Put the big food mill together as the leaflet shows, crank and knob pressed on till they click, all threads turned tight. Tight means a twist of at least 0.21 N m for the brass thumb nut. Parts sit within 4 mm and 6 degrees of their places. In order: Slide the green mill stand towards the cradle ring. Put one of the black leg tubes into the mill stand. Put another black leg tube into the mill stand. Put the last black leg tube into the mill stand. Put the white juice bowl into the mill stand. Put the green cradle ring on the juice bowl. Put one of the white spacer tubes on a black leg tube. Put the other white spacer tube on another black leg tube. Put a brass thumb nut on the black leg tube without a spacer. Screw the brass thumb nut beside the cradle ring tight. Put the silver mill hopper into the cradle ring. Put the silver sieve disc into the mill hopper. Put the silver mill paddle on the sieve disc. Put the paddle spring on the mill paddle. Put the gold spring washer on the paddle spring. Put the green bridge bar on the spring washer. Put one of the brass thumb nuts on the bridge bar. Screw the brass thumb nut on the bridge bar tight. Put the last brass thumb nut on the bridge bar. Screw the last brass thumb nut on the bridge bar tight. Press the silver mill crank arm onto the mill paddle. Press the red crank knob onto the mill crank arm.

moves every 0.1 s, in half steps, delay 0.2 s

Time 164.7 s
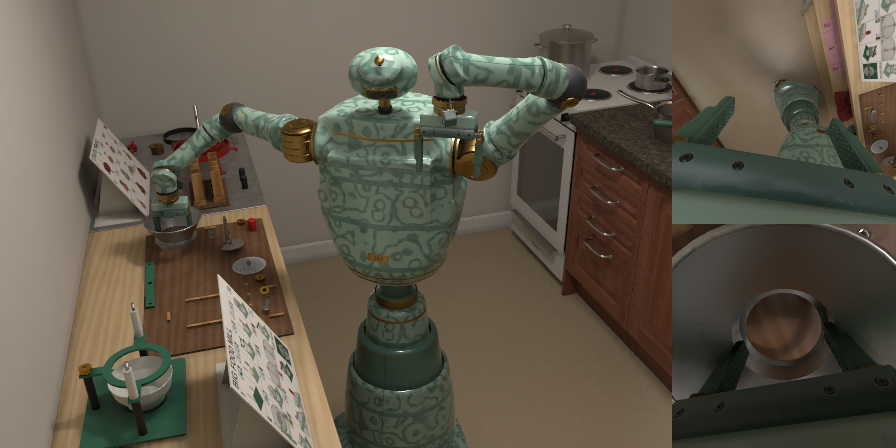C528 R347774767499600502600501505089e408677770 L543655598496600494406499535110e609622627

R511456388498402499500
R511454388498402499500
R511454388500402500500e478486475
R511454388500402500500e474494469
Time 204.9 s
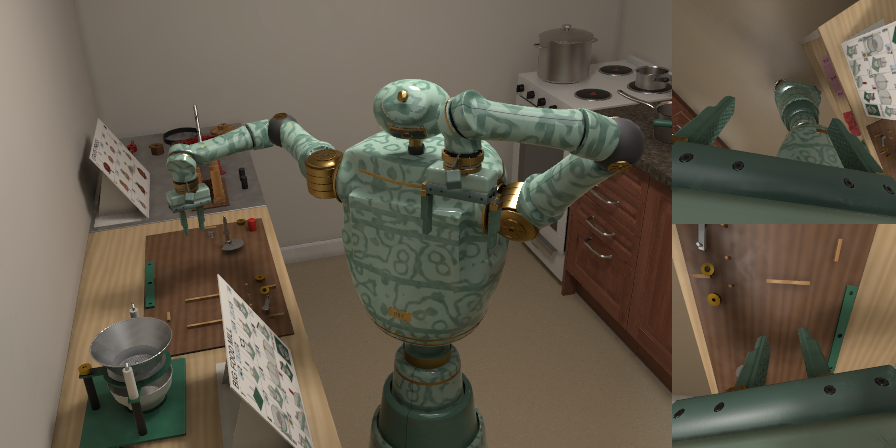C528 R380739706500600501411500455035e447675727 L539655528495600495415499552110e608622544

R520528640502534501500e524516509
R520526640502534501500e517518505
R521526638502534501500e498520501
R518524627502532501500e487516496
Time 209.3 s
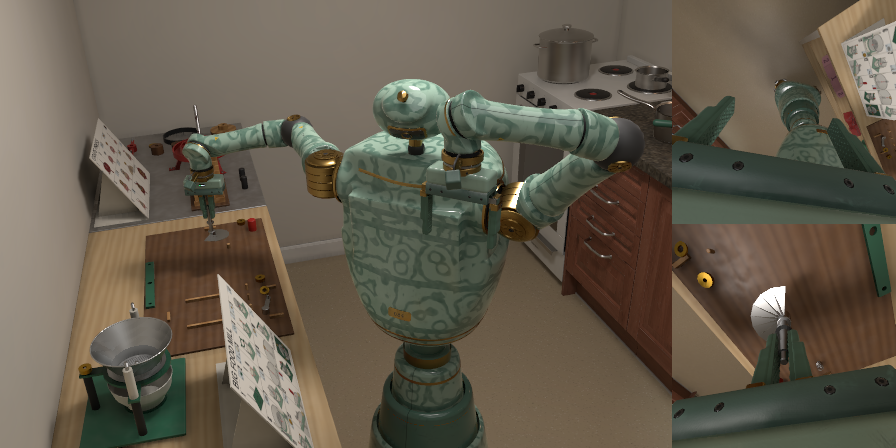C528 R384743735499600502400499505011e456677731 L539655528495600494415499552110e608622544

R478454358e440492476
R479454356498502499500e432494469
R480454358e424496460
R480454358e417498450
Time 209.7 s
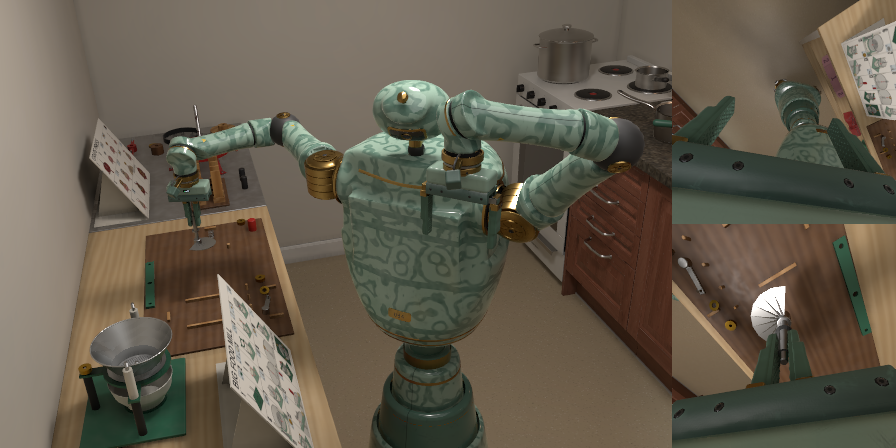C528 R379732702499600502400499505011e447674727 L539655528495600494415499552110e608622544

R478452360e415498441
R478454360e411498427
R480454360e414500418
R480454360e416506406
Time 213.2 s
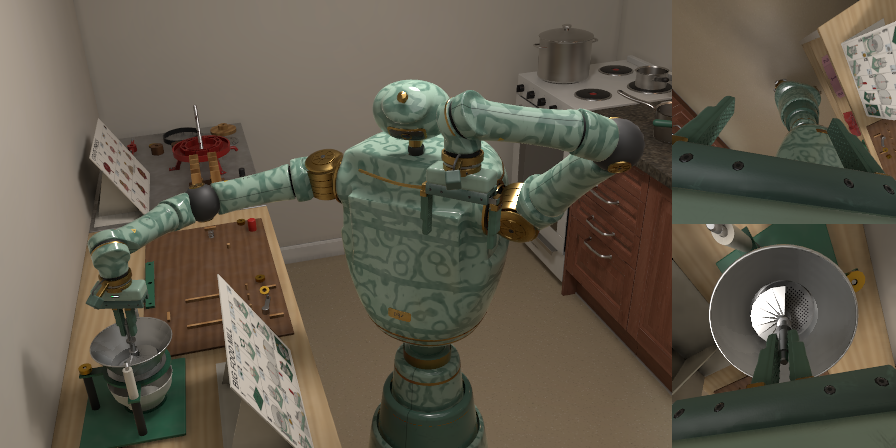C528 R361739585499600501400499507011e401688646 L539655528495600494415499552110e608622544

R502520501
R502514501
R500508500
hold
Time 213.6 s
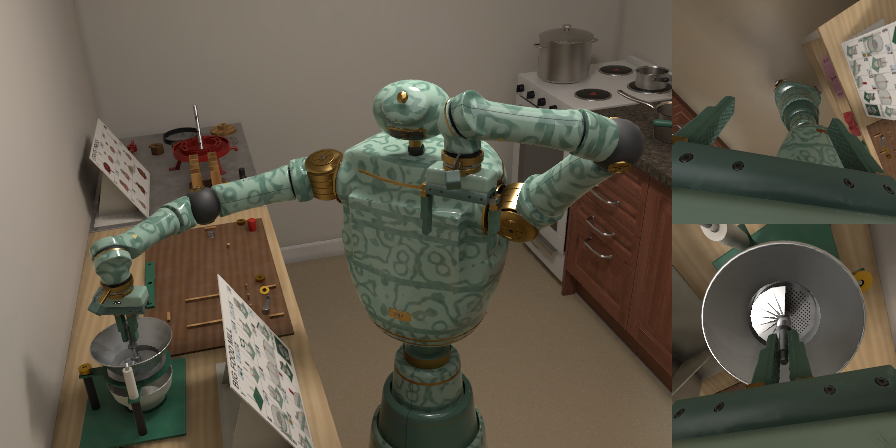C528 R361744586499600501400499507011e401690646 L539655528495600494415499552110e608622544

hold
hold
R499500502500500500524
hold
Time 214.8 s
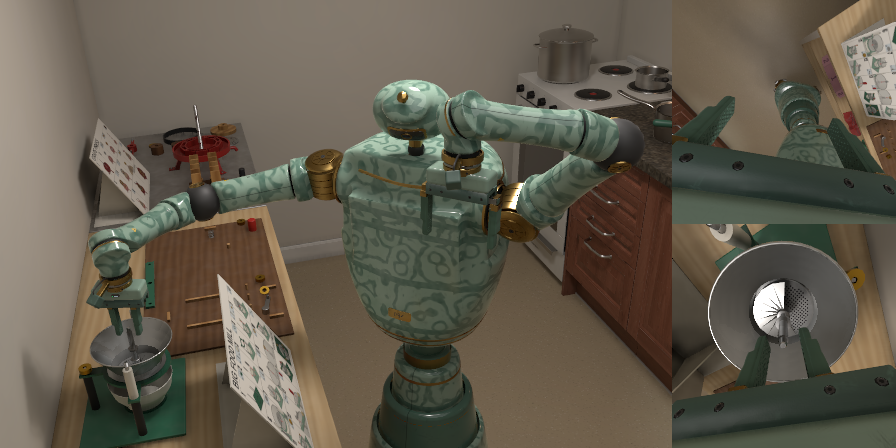C528 R361737587499600501400499507035e401687647 L539655528495600495415499552110e608622544

R497464606500494500500
R497488627500494500500
R496522630501492498500
R496560618501492498500
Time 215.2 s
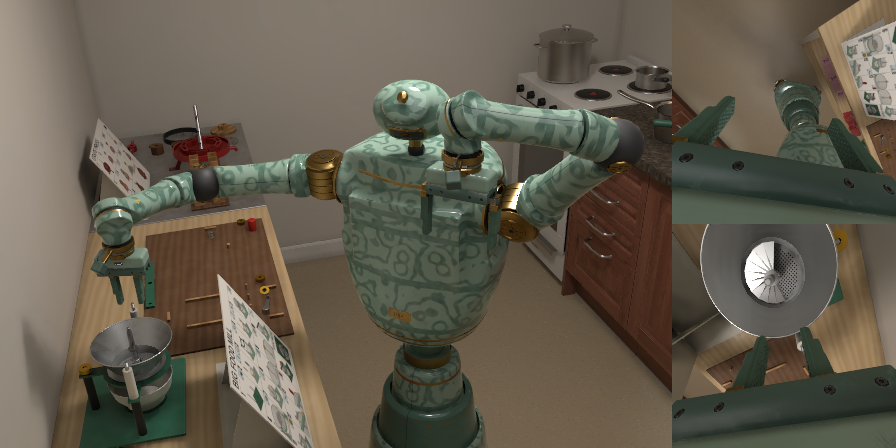C528 R361727604498600501400498503038e400682661 L539655528495600495415499552110e608622544

R497596591501494498500
R499620560
R501622532
R500602513500500500500
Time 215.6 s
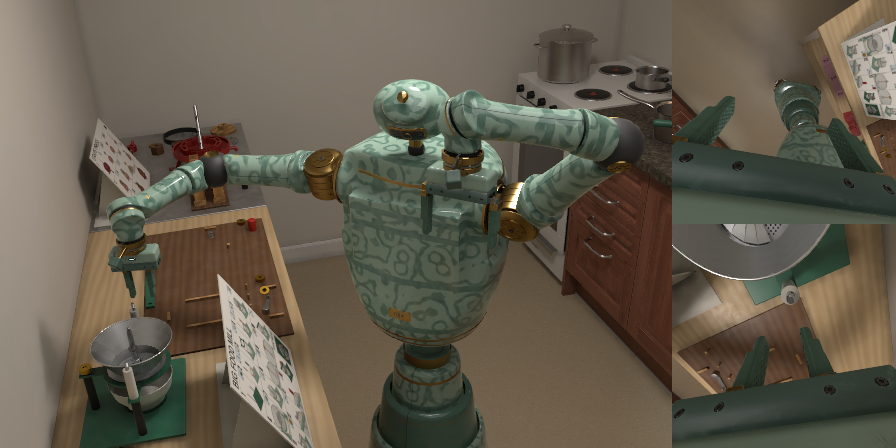C528 R360742626499600501400499498038e404682682 L539655528495600495415499552110e608622544

R501566504
R499528502
R500504500
hold
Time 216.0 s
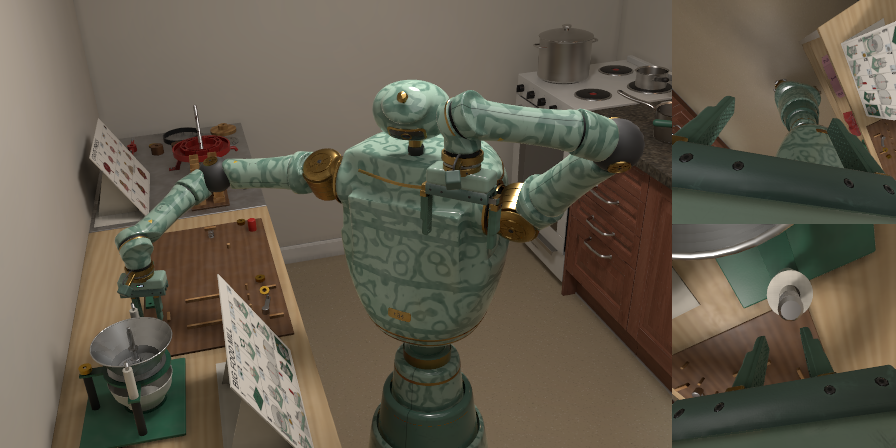C528 R360761629500600501400500498038e405685683 L539655528495600495415499552110e608622544

hold
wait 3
R501498498
hold
hold
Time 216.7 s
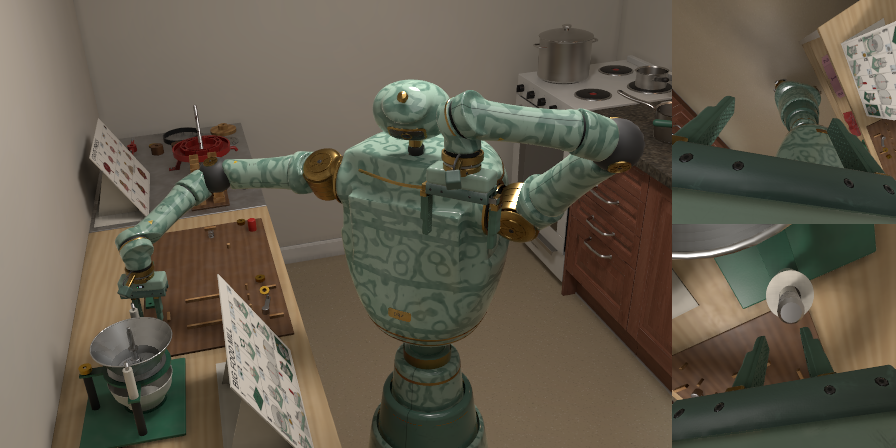C528 R360761629500600501400500498038e405686682 L539655528495600494415499552110e608622544

hold
B499498497
B495493487
B489485474
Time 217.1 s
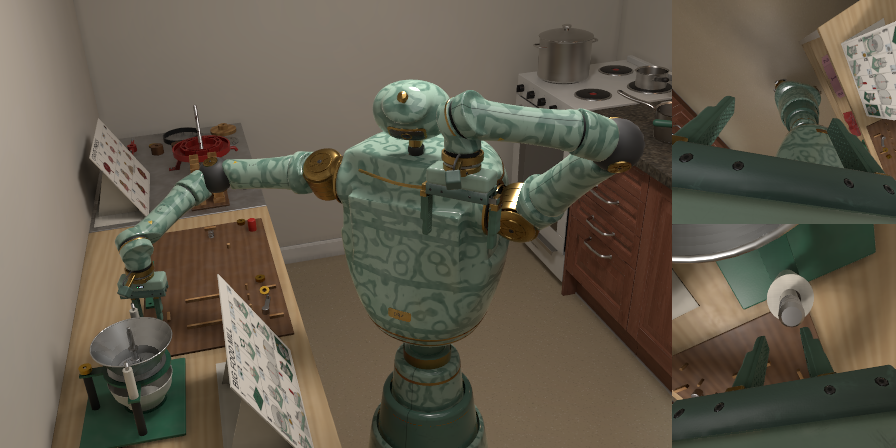C528 R360761629499600501400499498038e405686682 L539655528495600495415499552110e608622544

R498502506 B483478462
B478473453
B475471447
B475470446
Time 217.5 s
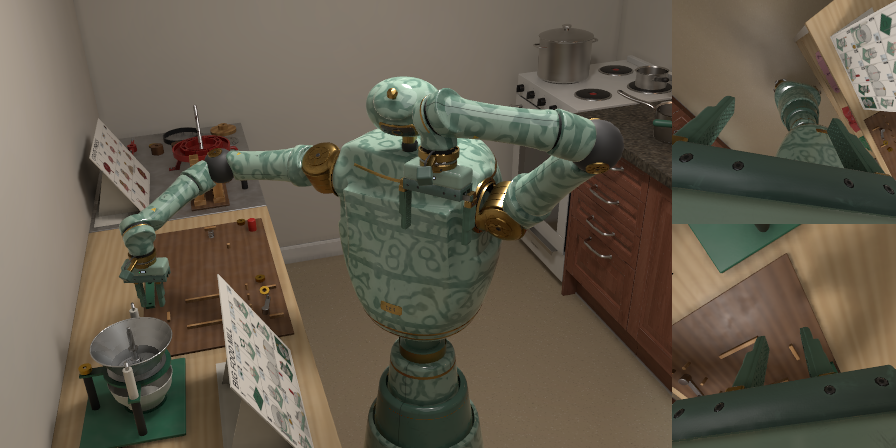C528 R357761652500600501400499506038e406686697 L527655536495600495419499559110e600622546

B477472448
B480475455
B485480465
B490487478
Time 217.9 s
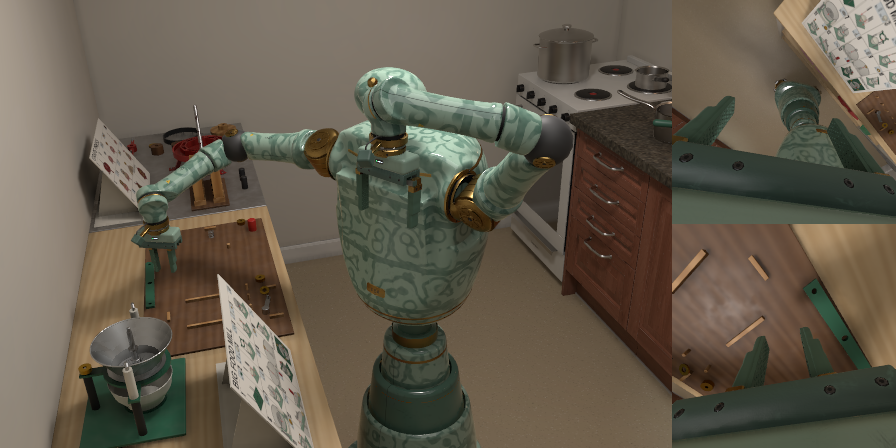C528 R357761690500600501402500520038e413686732 L509655552494600496428499570110e580622552

B496494489
B497494490
B495487481
B492478468
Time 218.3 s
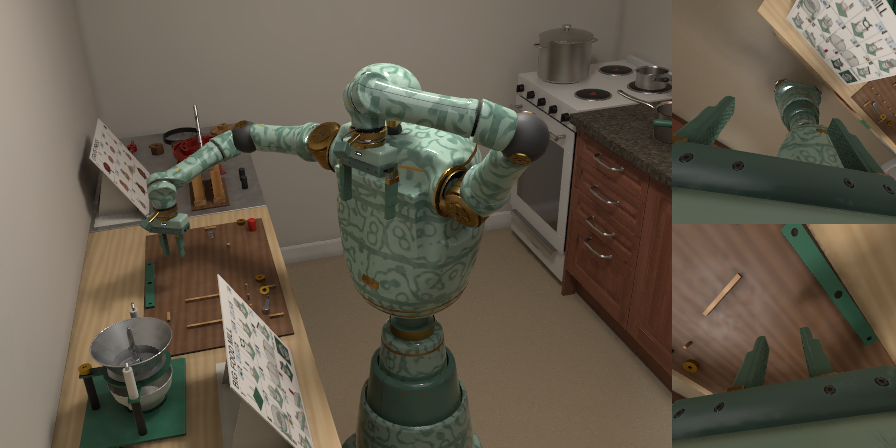C528 R359761711500600501404500527038e418686748 L500655562494600496434499575110e571622557

B489471456
B486466449
B485464446
B485465448
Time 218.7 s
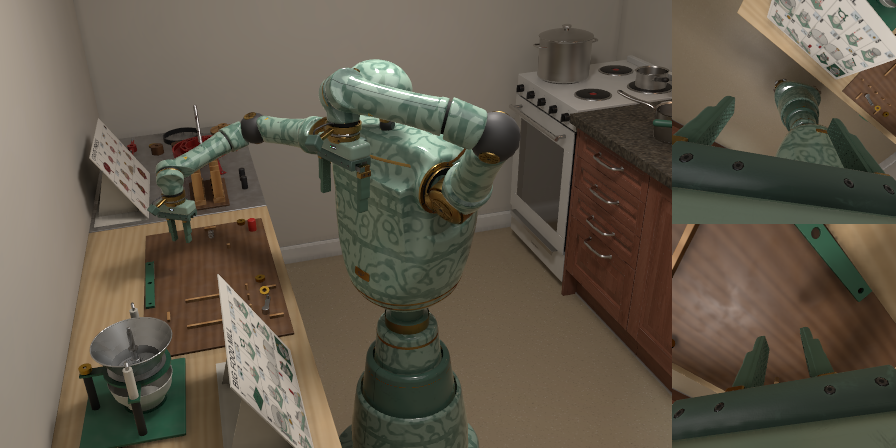C528 R361761738500600501407500537038e422686766 L486655576494600497442499581110e559622561

B487469453
B490474461
B493481472
B496490486
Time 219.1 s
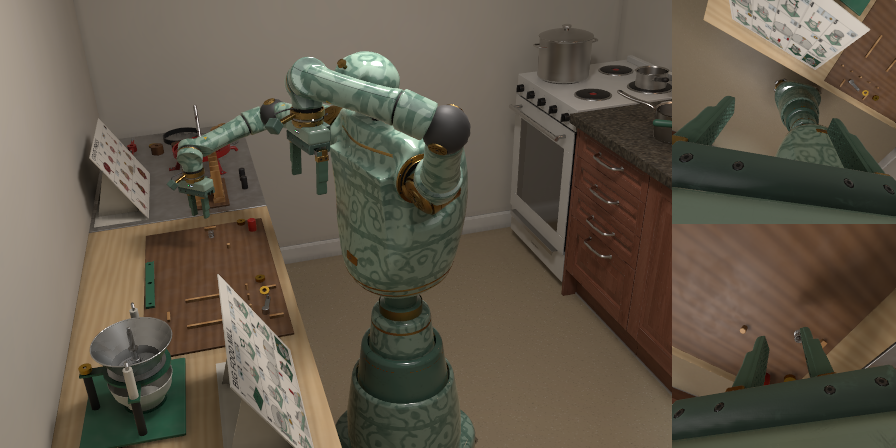C528 R370761777500600501414500550038e434686796 L469655598493600498454499589110e539622573

hold
hold
hold
hold
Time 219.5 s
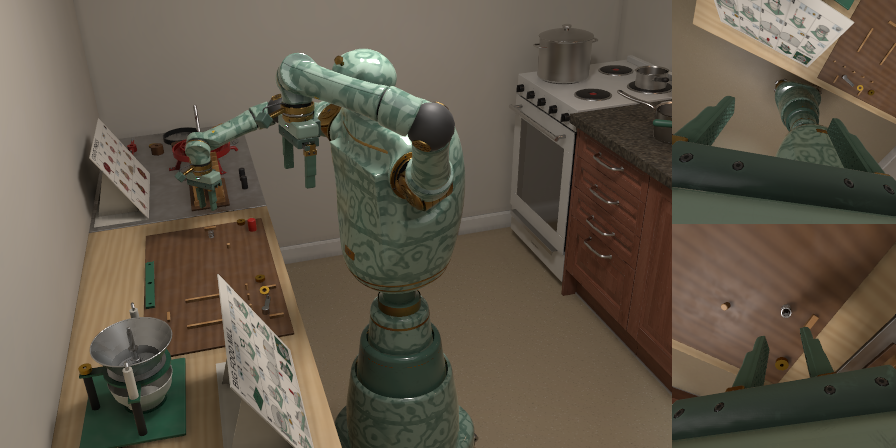C528 R373761786500600501416500554038e440686806 L466655603493600498458499591110e532622578

hold
hold
hold
hold
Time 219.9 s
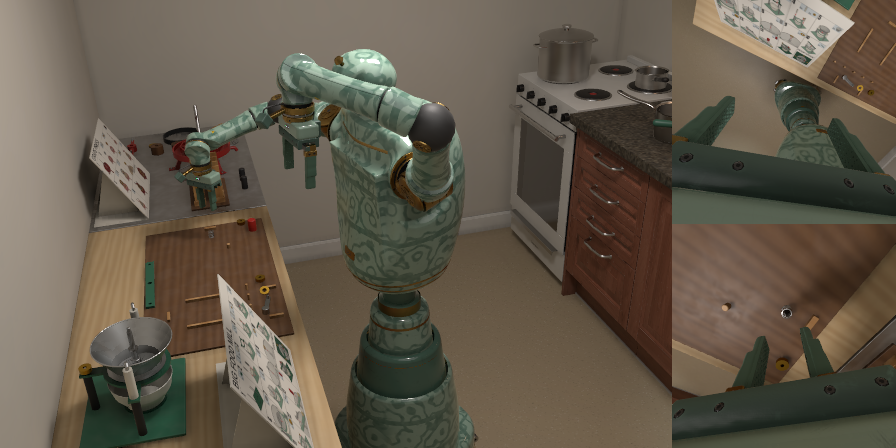C528 R373761786500600501416500554038e440686806 L465655604493600498458499591110e532622578

hold
R499510502
R499524502
R499542502
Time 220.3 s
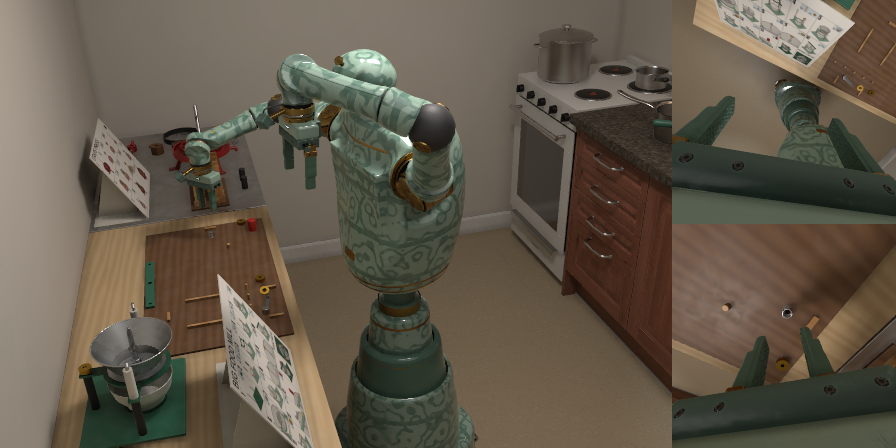C528 R373761786500600501416499554038e439686806 L466655603493600498458499591110e532622578

R498558501
R498566501
R497568503
R499564504
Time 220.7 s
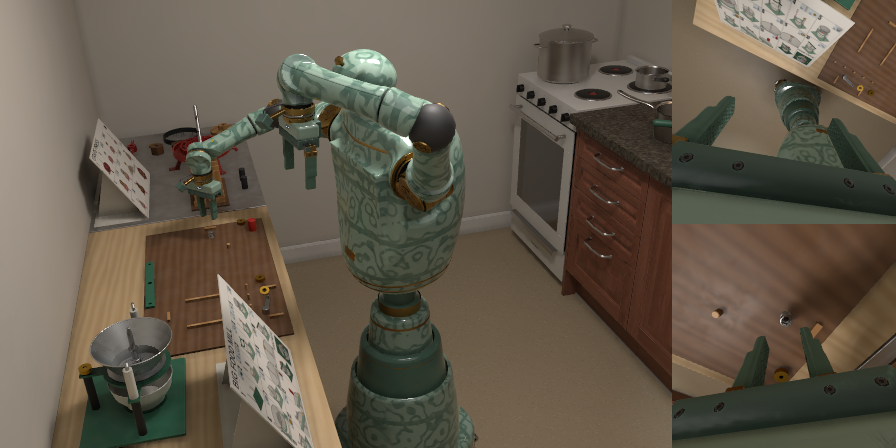C528 R372771787500600501415500553038e438689804 L466655603493600498458499591110e532622578

R499558502
R500540500
R500524500499500502462
R500510500
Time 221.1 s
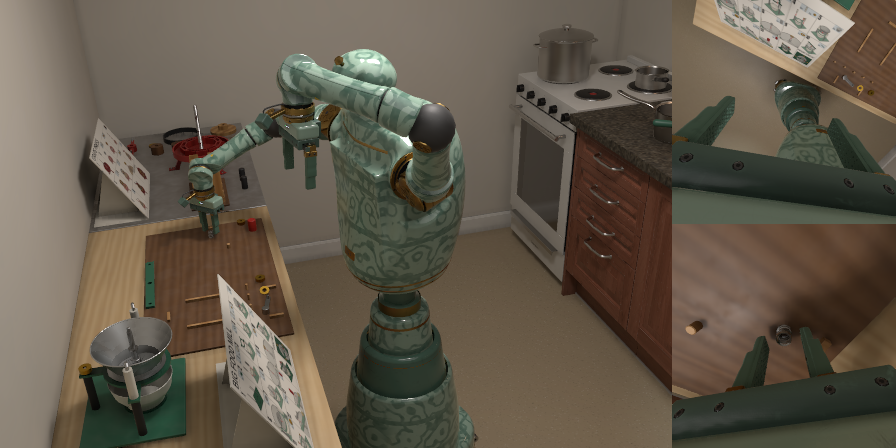C528 R372784787500600501415500553038e435695800 L466655603493600498458499591110e532622578

hold
hold
R500494500
R500468500
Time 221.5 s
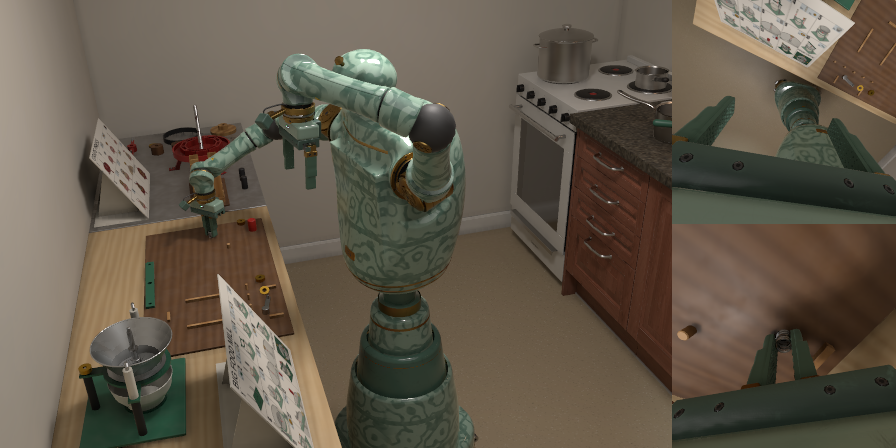C528 R372786787500600501415499553017e435697799 L466655603493600498458499591110e532622578

R500434500
R495398490502496501500
R488378478503492503500
R475372459506486508500
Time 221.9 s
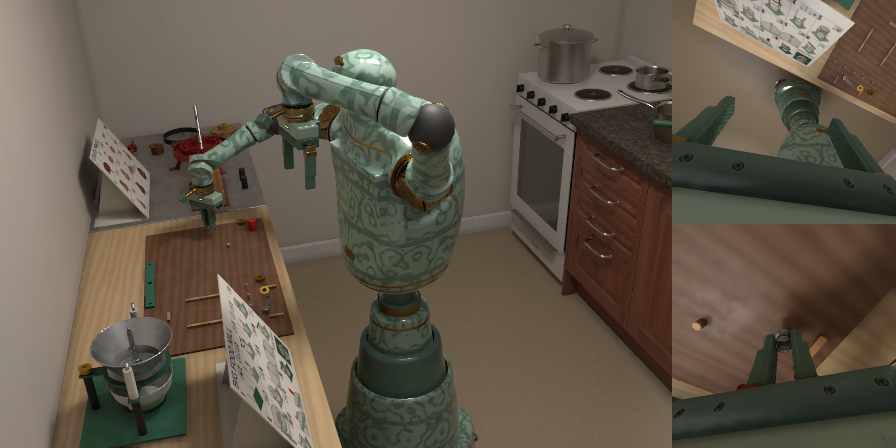C528 R372777787499600501415499553017e436693802 L465655603493600498458499591110e532622578

R460378438508480515500
R443400412511472520500
R432422394511468524500
R436420399510470524500
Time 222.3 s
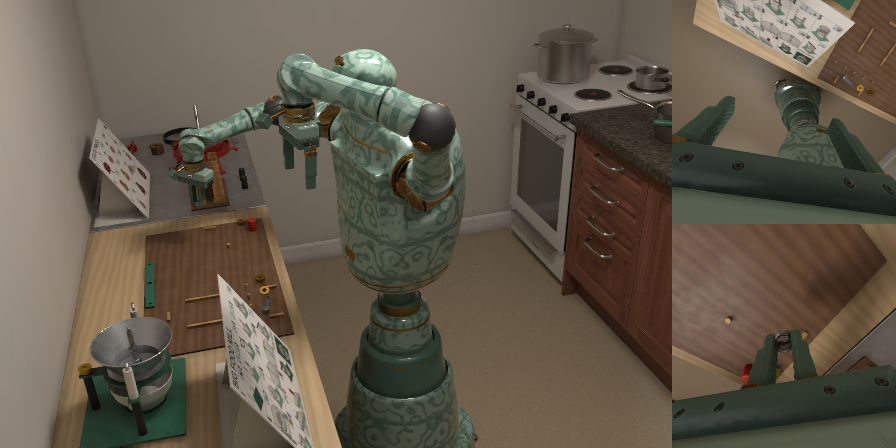C528 R367754779493600504411491545017e437686803 L466655603493600498458499591110e532622578

R450408418506474521500
R468406446502482515500
R481418467502490509500
R492452485
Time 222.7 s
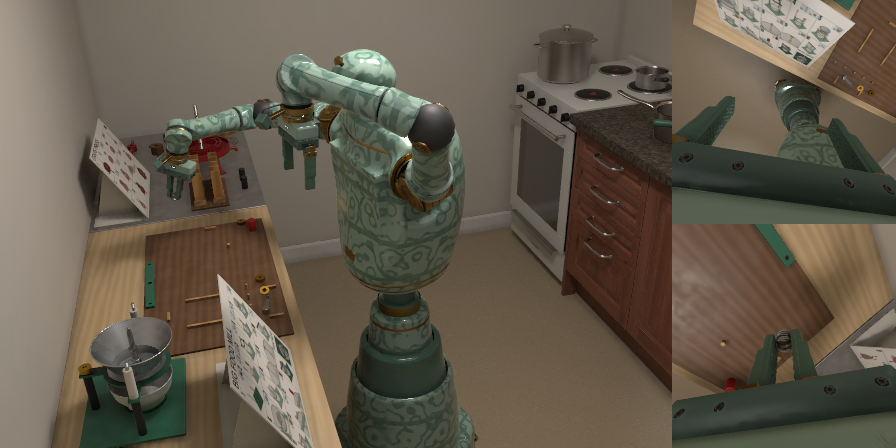C528 R353734757474596507406473522017e427685795 L465655603493600498458499591110e532622578

R497484495
hold
hold
hold
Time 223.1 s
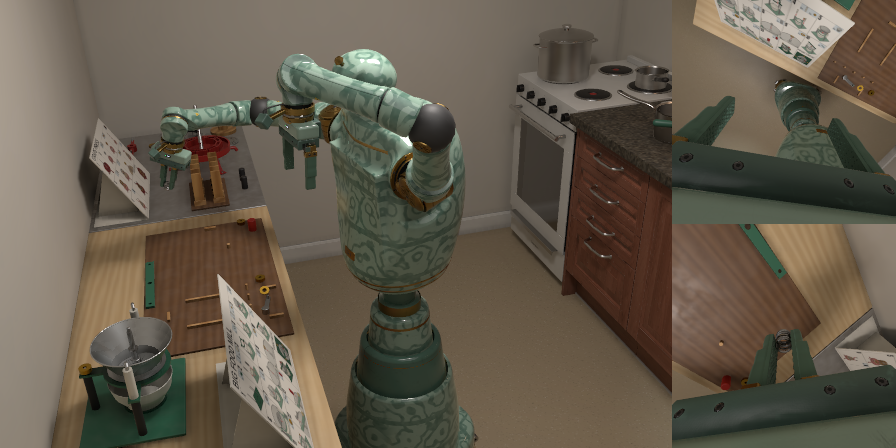C528 R351725754472596507406471520017e425682792 L465655603493600498458499591110e532622578

hold
hold
R502500501
hold
R502500501
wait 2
B501503502
B504513508
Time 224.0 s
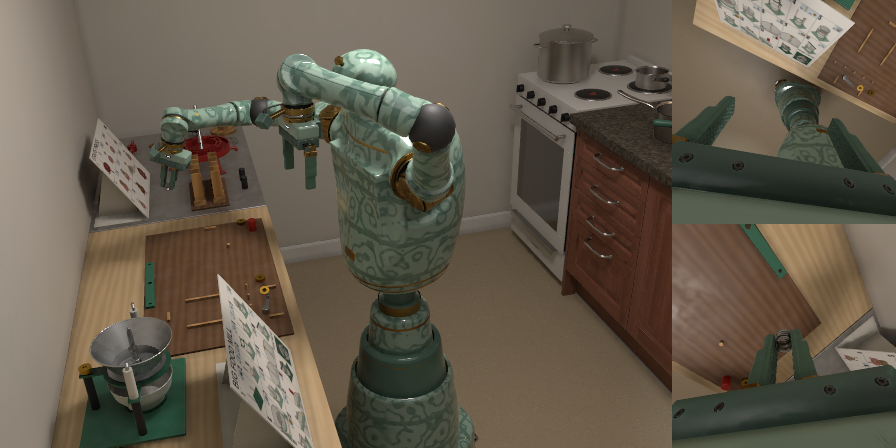C528 R351726754472596507406471520017e425682792 L466655603493600498458499591110e532622578

B508526516
B512539523
B515550529
B516557533
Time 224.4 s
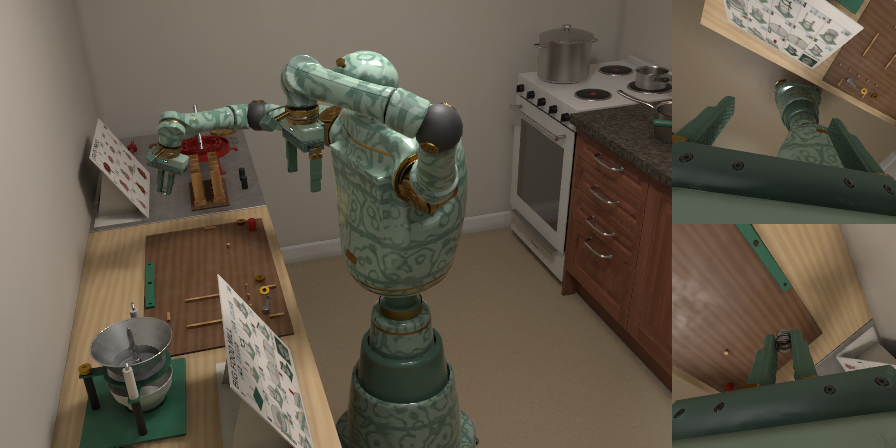C528 R350726743472596506406471517017e424682785 L469655595493600497455499589110e536622573

B517559535
B516557534
B515552531
B513544526
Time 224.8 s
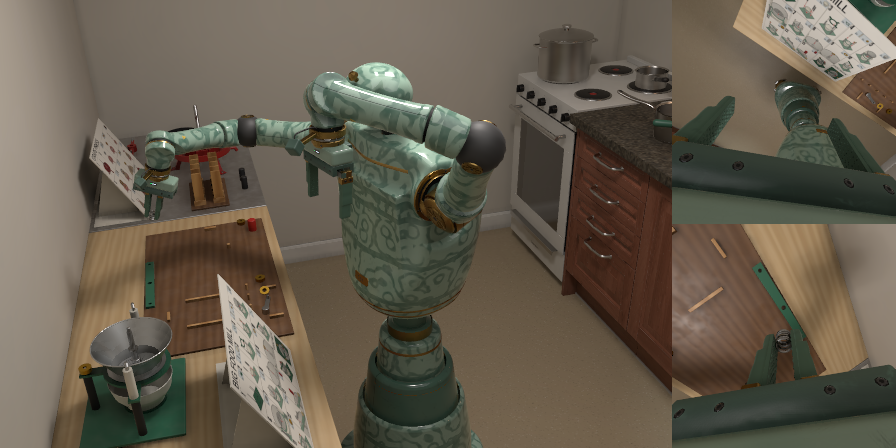C528 R350725700471596504405471508017e419682752 L483655564493600497446499584110e551622551

B510533519
B505518511
B503508505
B505509506
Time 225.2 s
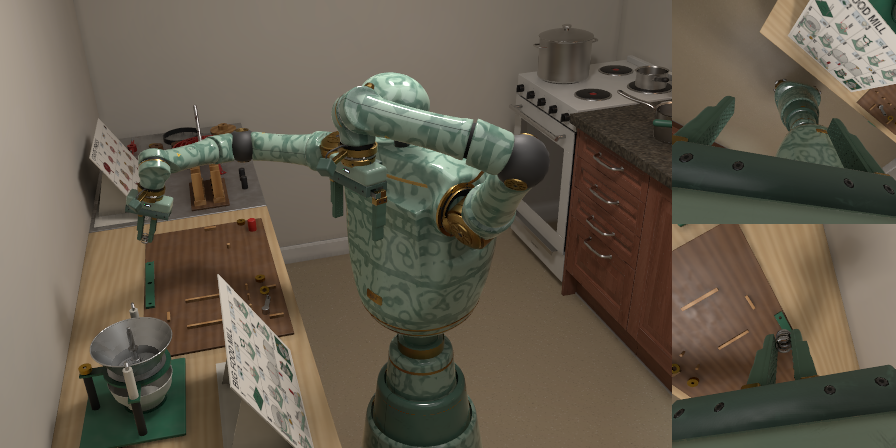C528 R353725670471596502404471501017e418682724 L495655544493600497441498580110e565622534

B510518512
B516529519
B521539524
B524545528
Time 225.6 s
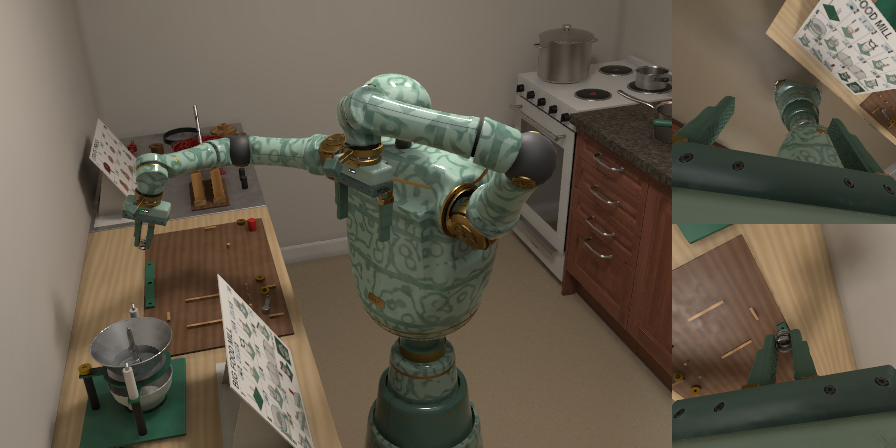C528 R353726661471596500404471499017e417682716 L498654539494600496439500579110e568622529

B525548531
B525549531
B524547530
B522542527
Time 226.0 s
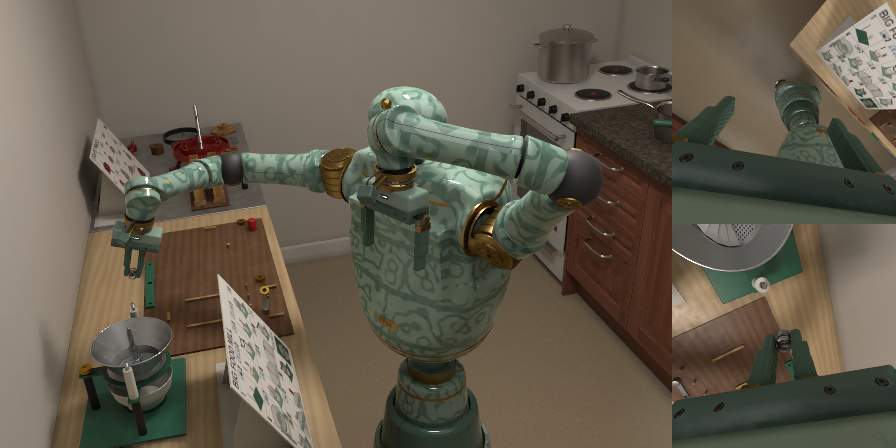C528 R356726623471596498405471490017e415682686 L511655514494600496432499573110e581622512

B519536523
R498500506 B515527517
B509516511
hold
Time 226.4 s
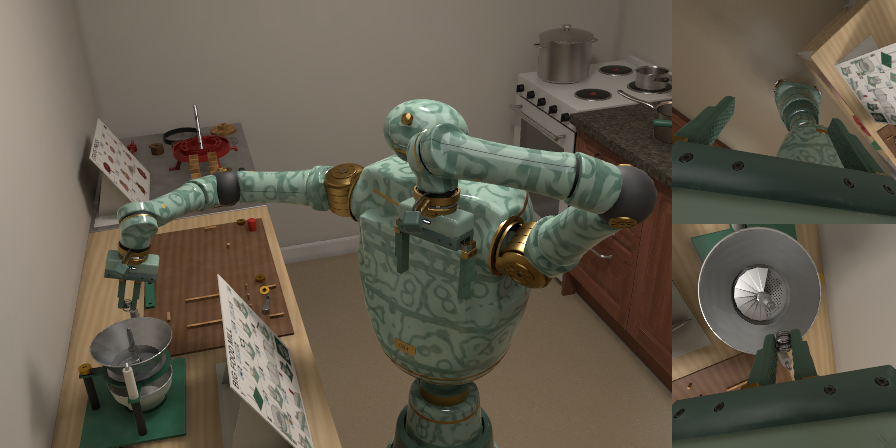C528 R361725590471596496406471483017e415682656 L524655493494600496427499568110e594622496

hold
hold
hold
hold
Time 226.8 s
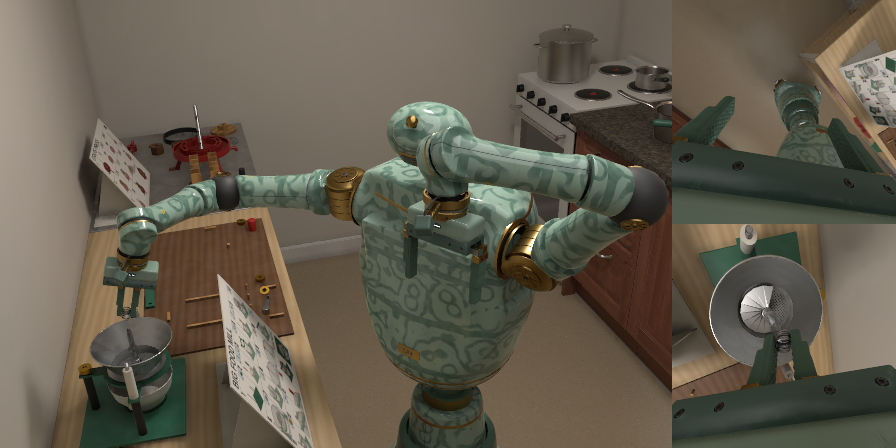C528 R362726586471596496406471482017e416682649 L526655491494600495426499567110e598622493

hold
hold
hold
hold
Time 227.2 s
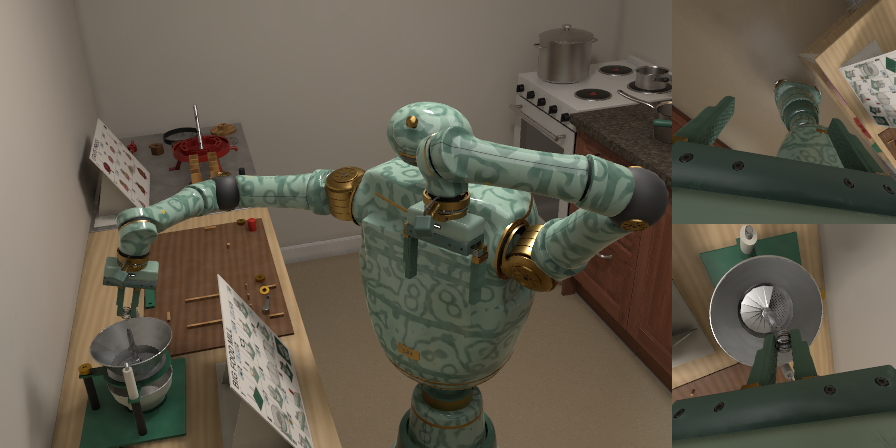C528 R362726585471596496406471482017e416682649 L526655490494600496426499567110e598622493

hold
R500502500
R500508500
R502510501498502499500
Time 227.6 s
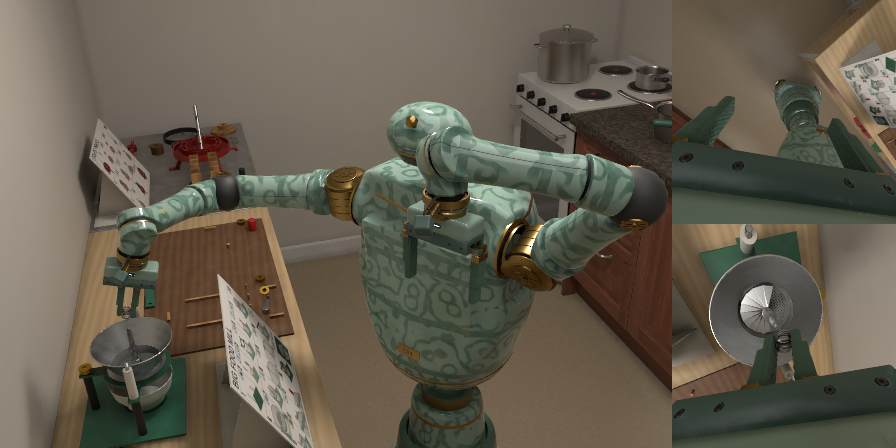C528 R362726585471596496406471482017e416682649 L526655490494600496426499567110e598622493

R502512501498504499500
R500510500
R500508500
hold
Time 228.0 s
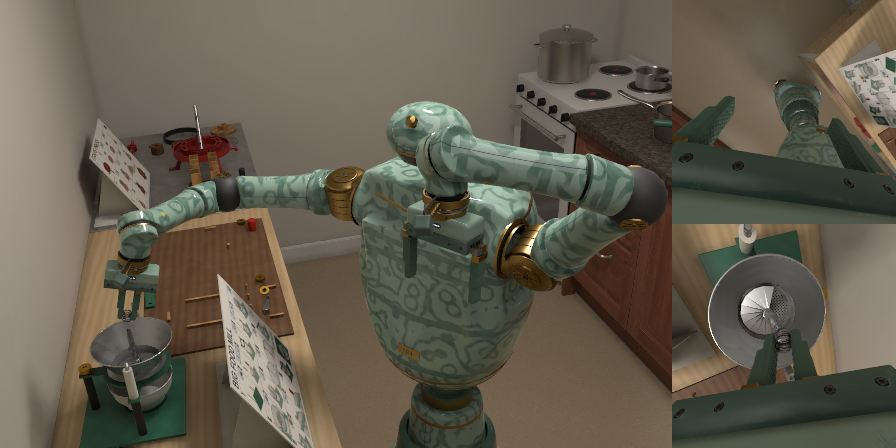C528 R362728586471596495406471484017e416683649 L526655490494600495426499567110e598622493

hold
hold
R499506502498502501500
R499512502
R499512502498502499500
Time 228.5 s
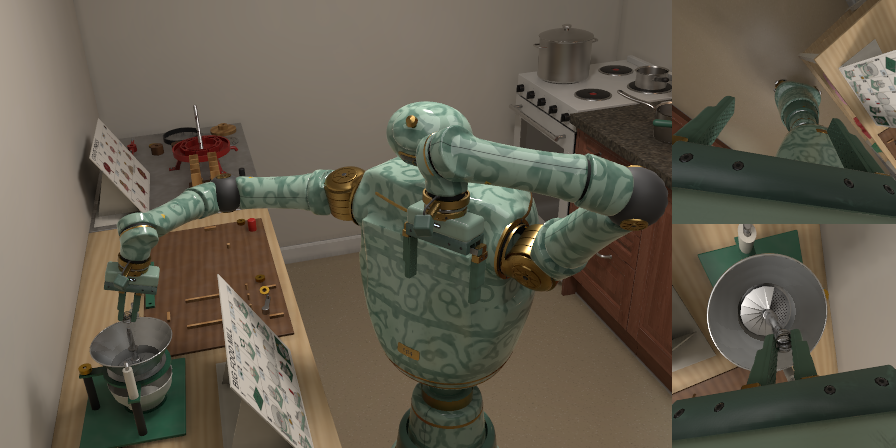C528 R362729586471596495406471484017e416684649 L526655490494600495426499567110e598622493

R499508502500504500500
R500510500
R502512501
R504512501
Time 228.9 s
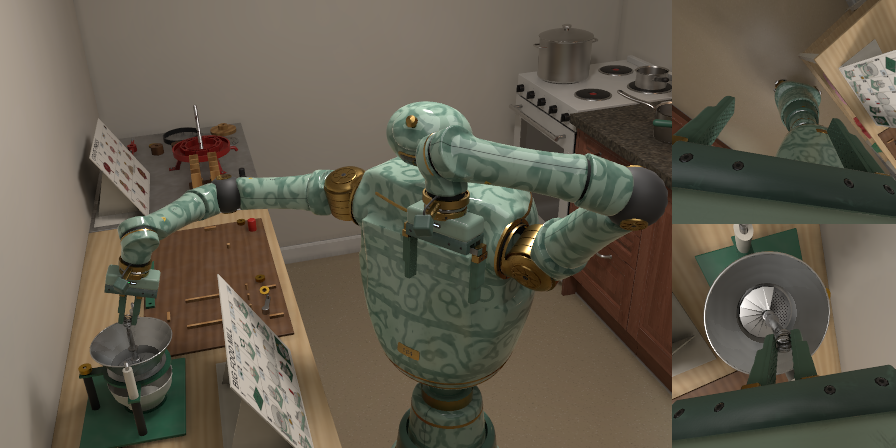C528 R362732586471596495405470487017e416684650 L526655490494600495426499567110e598622493

R506512502
R504512501
R502510501
R500508500499500496500
